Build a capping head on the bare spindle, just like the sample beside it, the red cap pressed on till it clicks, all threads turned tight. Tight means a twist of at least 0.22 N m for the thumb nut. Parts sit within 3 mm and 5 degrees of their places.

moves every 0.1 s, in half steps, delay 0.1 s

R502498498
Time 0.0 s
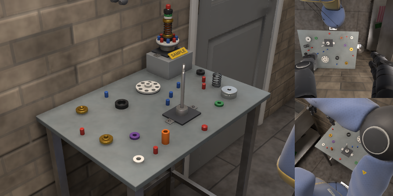C530 R500553484500600499429499430152t500408677i515590678m485590678e605464531

B498500506
B494500520
R504498497 B490500533
B489500536
B492501526
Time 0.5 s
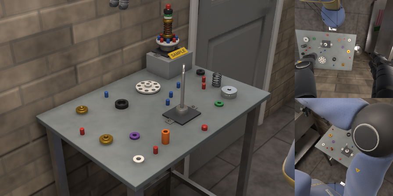C530 R500553471500600500433500425152t500408677i515590678m485590678e602464528

hold
hold
hold
hold
hold
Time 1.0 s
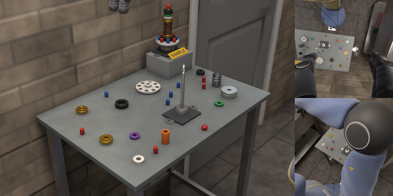C530 R499553467500600499436499423152t500408677i515590678m485590678e600464527

hold
hold
hold
R501492506t500507500i500493500m500493500
R503484508t500512500i500488500m500488500
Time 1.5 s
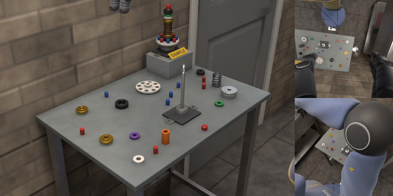C530 R500552467500600499436499423152t500408677i515590678m485590678e600464527

R513494518t500511500i500489500m500489500
R524516530500498500500t500509499i500490499m500490499
R533536547500492502500t500507499i500489499m500489499
R542552555500484502500t500506500i500489500m500489500
R549562560503474504500t500506500i500488500m500488500e528506556
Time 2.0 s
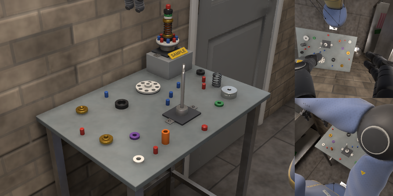C530 R506555474499600500439499421125t500424676i515571678m485571678e604464534

R550570562503464506500t500507500i500487500m500487500e536504555
R552570564503456508500t500508500i500488500m500488500
R552572564503450508500t500508500i500488500m500488500
R550574564503448508500t500508500i500495500m500495500
R548574565502448510500t500509500i500495500m500495500e543518561
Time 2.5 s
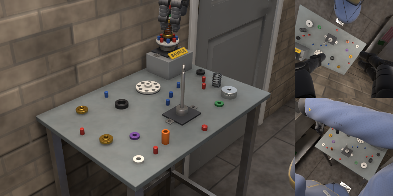C530 R519574490492600502473499404097t500435677i515554678m485554678e616468555

R550574564500446510500t500509500i500497500m500497500e550522566
R552574564500446510500t500505500i500499500m500499500e549528569
R552574564499448508500t500506500i500493500m500493500e548534573
R550574564497448509500t500501500i500499500m500499500e550540574
R548572563495448509500t500504500i500496500m500496500e554548576
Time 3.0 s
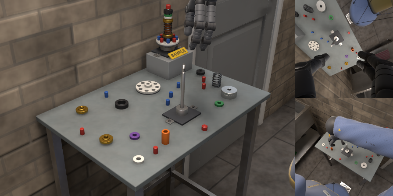C530 R533594506483598496523500403082t500445677i515549678m485549678e630476577

R550574562495448509500i500502500m500502500e556554575
R550574564495448509500e558560575
R550572564493448507500e558564573
R550572564493448507500e561568568
R550574562493448507500e560570560
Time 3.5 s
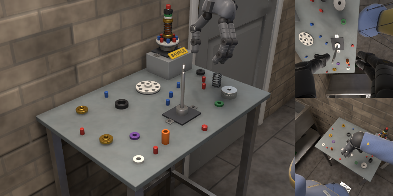C530 R547613522480596481567499426080t500448677i515550678m485550678e647494600

R548574563493448505500e556568553
R548572565492448503500e551562546
R548572565492454503500e547558538
R548572563494464503500e545558535
R548574563496474501500e544576541
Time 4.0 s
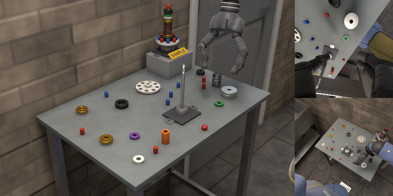C530 R560632539487593467593500463080t500448677i515550678m485550678e664514615

R547574561498484500500e545580537
R542572555500492500500e544580533
R537564546e537568524
R524548530e521540515
R511532516e505514505
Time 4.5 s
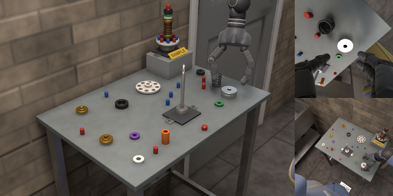C530 R572650553489593464596500473080t500448677i515550678m485550678e677537625

R504520509e498502500
R501512506500500500500e500496498
Re502494498
hold
hold
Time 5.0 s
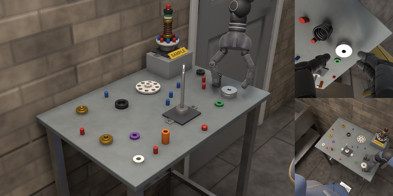C530 R573653554490593464596500473080t500448677i515550678m485550678e678539626

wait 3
R499506504
hold
R499504504
hold
hold
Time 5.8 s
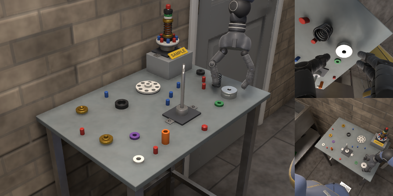C530 R572654554490593464596500473080t500448677i515550678m485550678e677539626

hold
R499508504
R499512504
R499514504
R499514504
R498514502
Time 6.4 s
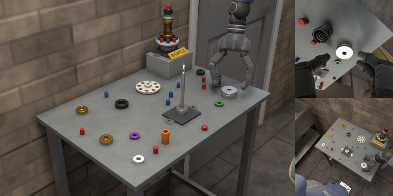C530 R572655554490593464596500473080t500448677i515550678m485550678e677540626

R498514502
R499514504
R499514504
R500512502
R500512502
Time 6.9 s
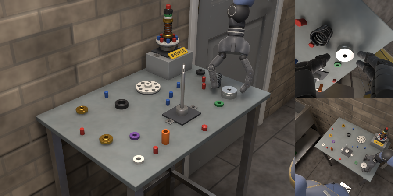C530 R572658555490593464596500473080t500448677i515550678m485550678e676542627

R500514502
R500514502e499516504
R500514502e501524506
R501514504e503520506
R498514502e499512504
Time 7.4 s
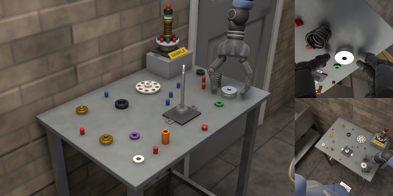C530 R572661554490593464596500473080t500448677i515550678m485550678e676546628

R498514502
R500502502
R500502502
hold
hold
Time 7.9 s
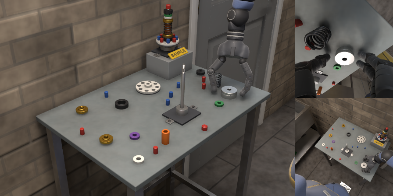C530 R572662554490593464596500473080t500448677i515551678m485550678e675548629

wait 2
Rt500503500i500497500m500497500
Rt500505500i500495500m500495500
R498502502
Rt500505500i500495500m500495500
Rt500505500i500495500m500495500
Rt500505500i500495500m500495500
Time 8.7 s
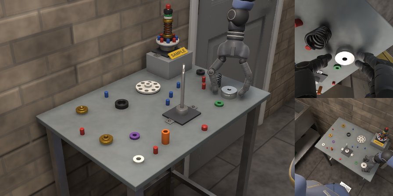C530 R572662554490593464596500473070t500453677i515546678m485545678e676548629

Rt500505500i500495500m500495500
Rt500505500i500495500m500495500
Rt500505500i500495500m500495500
Rt500505500i500495500m500495500
Rt500505500i500495500m500495500
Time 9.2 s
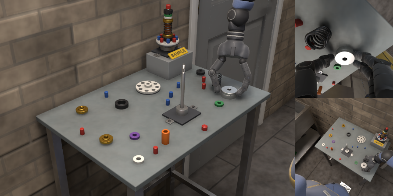C530 R572662554490593464596500473055t500460677i515539678m485538678e676548629

Rt500505500i500501500m500495500
Rt500502500i500499500m500499500
Rt500507498i500495499m500496499
Rt500511497i500490498m500492498
Rt500512497i500490498m500490498
Rt500512497i500489498m500490498
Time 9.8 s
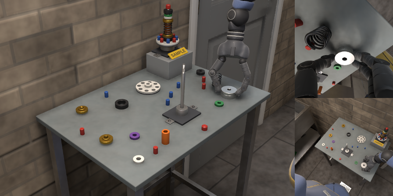C530 R572662554490593464596500473050t500464677i515537678m485536678e676548629

hold
Rt500512497
Ri500490498
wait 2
R501484504
R501464504
R496440501
R491424495e507452484
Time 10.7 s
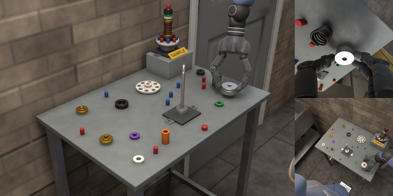C530 R572656554489593464596500473049t500464677i515536678m485535678e677546628

R479416487e495442483
R468414477e476442482
R458420469e462444482
R451426462e450444480
R446432457e441446478
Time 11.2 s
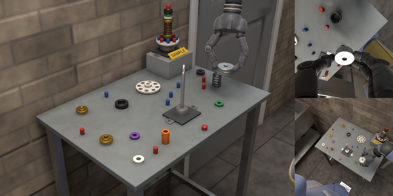C530 R564633548490593464596500473049t500464677i515536678m485535678e674533624

R443438453e437450477
R438442450e431454476
R434448447e424454473
R431456445e420458472
R429462444e415462466
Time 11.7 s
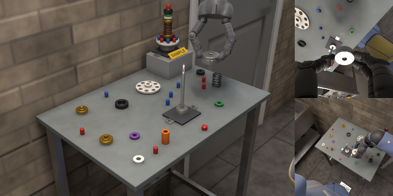C530 R548617533490593464596500473049t500464677i515536678m485535678e656521618

R429468442e415466466
R431470443e416470464
R436476448e423476465
R446486457e434482469
R465500472e451490478
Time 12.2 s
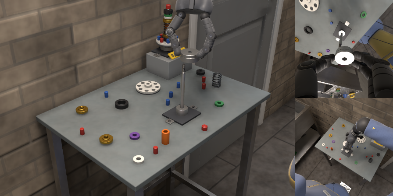C530 R529609517491593464596499473049t500464677i515536678m485535678e634513610

R479506487e469496485
R491508497e484498493
R496504501
hold
hold
hold
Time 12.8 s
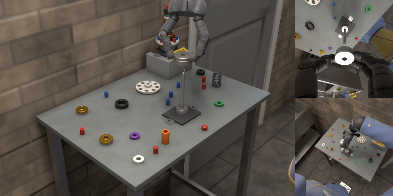C530 R525609514490593464596500473049t500464677i515536678m485535678e627512607

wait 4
R501500504
hold
hold
R501502504
hold
hold
R499502508
R502504512
R502506514
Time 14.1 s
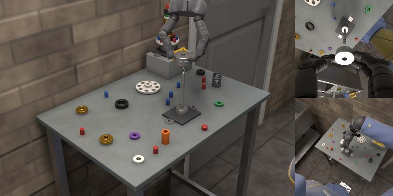C530 R525610515490593464596500473049t500464677i515536678m485535678e627513608

R502506514
R500504514
R500504514
R502506514
R502506514
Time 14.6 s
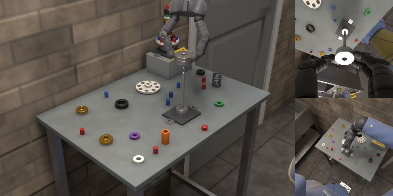C530 R526611517490593464596500473049t500464677i515536678m485535678e629514609

R502506514
R502508514
R502508514
R500506514
R500508510
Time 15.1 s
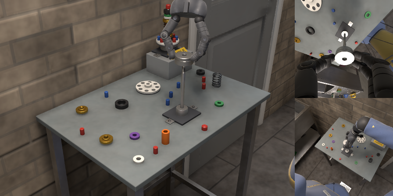C530 R527612520490593464596500473049t500464677i515536678m485535678e630515610

R501510506
R501510504
R499510504
R499512504
R501512504
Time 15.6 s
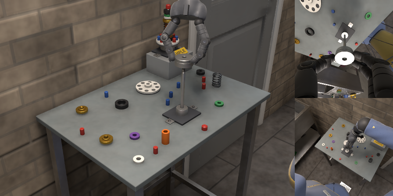C530 R527615521490593464596500473049t500464677i515536678m485535678e630516611

R501512504
R501510504
R500510502
R498510502e490492492
hold
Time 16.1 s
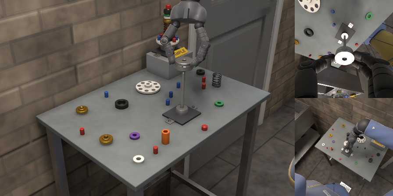C530 R527617521490593464596500473049t500464677i515536678m485535678e630518611

hold
R501502504
hold
R501508504
R501524504
R501542504
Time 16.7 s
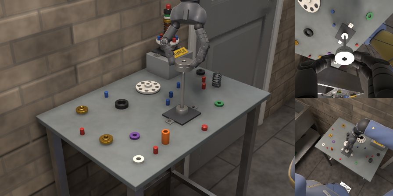C530 R527618521490593464596500473049t500464677i515536678m485535678e629518611

R498556502
R498562502
R501566504
R501566504
R500566502
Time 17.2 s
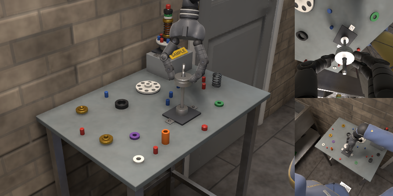C530 R527633521490593464596500473049t500464677i515536678m485535678e625526614

R500566502
R501564504
R500562502
R500554502
R501546504
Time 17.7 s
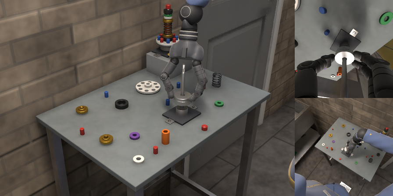C530 R527650521490593464596500473049t500464677i515536678m485535678e620537616

R501532504
R500522502
hold
hold
hold
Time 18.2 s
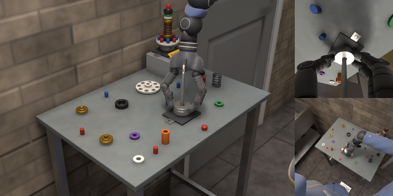C530 R527658521490593464596500473049t500464677i515536678m485535678e617542617

R501502504t500508498i500494499m500494499
Rt500502500i500499500m500499500
Rt500499500i500501500m500501500
Rt500498500i500503500m500503500
Rt500497500i500504500m500504500
Rt500495500i500505500m500506500
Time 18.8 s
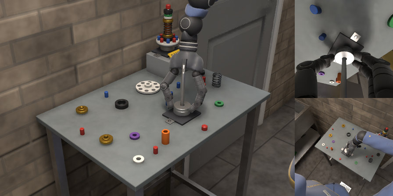C530 R527658521490593464596500473054t500461677i515538678m485537678e617542617

Rt500486500i500513500m500513500
Rt500480500i500520500m500520500
Rt500475500i500525500m500525500
Ri500518500
hold
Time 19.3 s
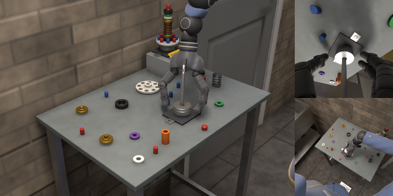C530 R527658521490593464596500473100t500438677i515561679m485560679e617542617

hold
hold
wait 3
R499498504
R499484506
R497472515
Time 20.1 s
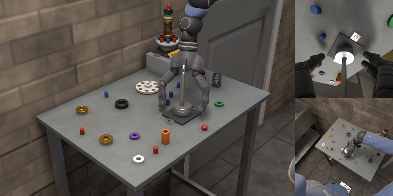C530 R527657521490593464596500473113t500432677i515567678m485567678e618542617

R493474538502500498500
R487482563508498497500e502462487
R478494583515496495500e486452476
R466502595521494494500e465450466
R454506596525494492500
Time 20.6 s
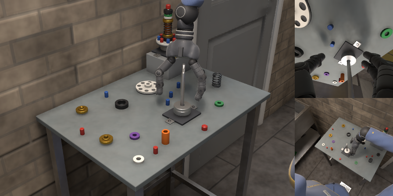C530 R524651533492595469597500474113t500432677i515567678m485567678e620535616

R439504590527494491500
R427502582529494493500
R424502575527496493500e412458430
R426506566524496496500e417468434
R436512554518496497500e432484447
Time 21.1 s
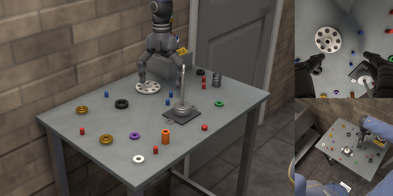C530 R508652557500600491598498479113t500432677i515567678m485567678e603526603

R458518536510498498500e453496466
R478520522506500501500
R492516512
R497508505
hold
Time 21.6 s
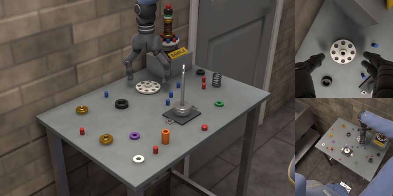C530 R498655565502600499598498480113t500432677i515567678m485567678e593525597

hold
hold
hold
R499516508
R498528513
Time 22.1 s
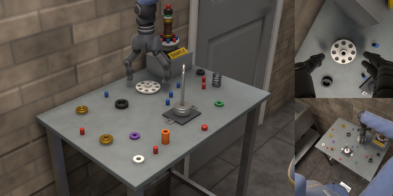C530 R498655565501600500598499481113t500432677i515567678m485567678e593525597

R498534513
R497534509
R499534504
R500528502
R500516502
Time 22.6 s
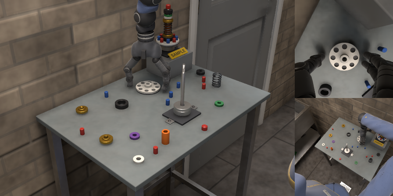C530 R497663567502600500598498480113t500432677i515567678m485567678e591530598

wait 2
Rt500507500i500497500m500497500
Rt500508500i500496500m500496500
Rt500507500
R500506502t500505500i500496500m500495500
Rt500503500i500495500m500495500
Rm500495500
R503506504t500498500i500495500m500495500
Ri500495500m500495500
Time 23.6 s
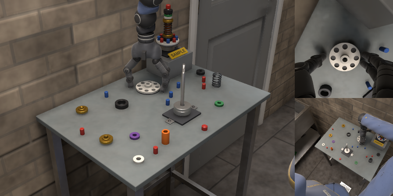C530 R497664567501600500598499480103t500436676i515561678m485561678e591531598

Ri500495500m500495500
R500506502500500498500i500495500m500495500
Ri500495500m500495500
Ri500495500m500495500
Ri500495500m500495500
Ri500495500m500495500
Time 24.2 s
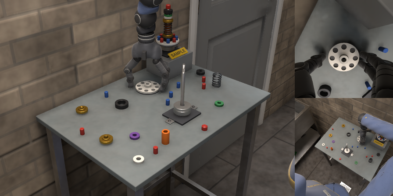C530 R498664567501600500598499480098t500434676i515554678m485554678e591531598

Ri500495500m500495500
Ri500495500m500495500
Ri500495500m500495500
Ri500495500m500495500
Ri500495500m500495500
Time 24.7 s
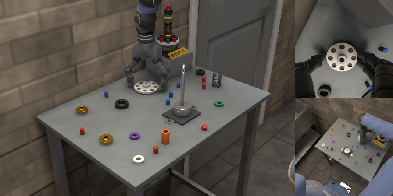C530 R498664567501600500598499480092t500434676i515549678m485549678e591531598

Ri500495500m500495500
Ri500495500m500495500
Ri500495500m500495500
Rt500508500i500499500m500499500
R499504504t500513501i500497500m500497500
R499506504t500517500i500494499m500494499
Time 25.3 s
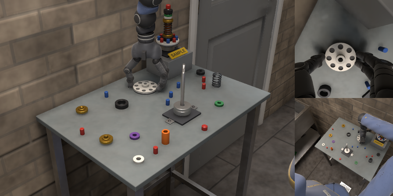C530 R497664567502600500598498480088t500434676i515545678m485544678e591531598

Ri500491499m500492499
Rm500490499
Ri500490499
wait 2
R500484502
R502462502
R503434495
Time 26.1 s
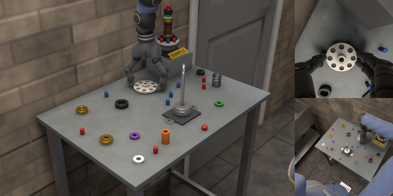C530 R497662567502600500598498480085t500438676i515546678m485546678e591530598

R508416488
R514404475e520434476
R520406462e519432472
R525414449500498498500e519436472
R530424442500496498500e519442472
